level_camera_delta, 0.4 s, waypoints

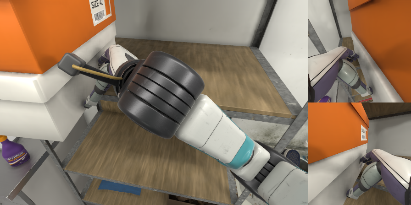R -119 185 313, -67 65 36, 13 -37 92, 93, tips 14 -11 122, 21 98 120, 4 105 123, -13 106 120, -28 101 98. L -330 177 334, 58 81 -2, -10 5 -99, 93, tips 14 11 122, 21 -102 119, 4 -105 123, -12 -106 119, -28 -102 98. Camera 720, 0 62 78, 100 0 0

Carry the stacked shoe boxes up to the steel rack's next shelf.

R544499551501502503490t516506501i510490502m500500499r500500500l500500500 L568499559500508502491t518493501i510513503m500500500r500500500l500500500
